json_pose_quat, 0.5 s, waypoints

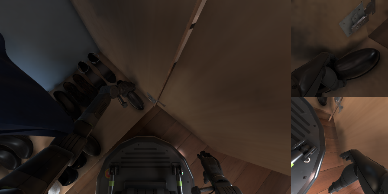R 114 -288 171, -34 -13 -93, 94 1 -34, 96, tips 15 -12 123, 21 104 125, 4 106 125, -13 106 122, -28 102 104. L 539 111 43, -5 5 -100, -68 73 7, 53, tips 14 -14 124, 21 -83 125, 4 -82 125, -13 -81 121, -27 -88 110. Base. Head 0 46. Camera 312 0 871, 23 0 -97, 0 -100 0
{"right": {"position": [0.114, -0.288, 0.171], "rotation": [0.078, -0.684, -0.706, 0.166], "gripper": 0.096, "thumb": [0.015, -0.012, 0.123], "index": [0.021, 0.104, 0.125], "middle": [0.004, 0.106, 0.125], "ring": [-0.013, 0.106, 0.122], "little": [-0.028, 0.102, 0.104]}, "left": {"position": [0.539, 0.111, 0.043], "rotation": [0.013, 0.364, -0.931, -0.033], "gripper": 0.053, "thumb": [0.014, -0.014, 0.124], "index": [0.021, -0.083, 0.125], "middle": [0.004, -0.082, 0.125], "ring": [-0.013, -0.081, 0.121], "little": [-0.027, -0.088, 0.110]}, "base": [0.000, 0.000, 0.000], "head": [-0.002, 0.804]}

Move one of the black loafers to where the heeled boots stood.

{"right": {"position": [0.113, -0.288, 0.171], "thumb": [0.016, -0.012, 0.123], "index": [0.021, 0.105, 0.125], "little": [-0.028, 0.104, 0.102]}, "left": {"position": [0.540, 0.111, 0.037], "rotation": [0.012, 0.363, -0.931, -0.033], "gripper": 0.058, "thumb": [0.014, -0.011, 0.124], "index": [0.021, -0.086, 0.126], "middle": [0.004, -0.085, 0.126], "ring": [-0.013, -0.084, 0.122], "little": [-0.027, -0.090, 0.109]}}
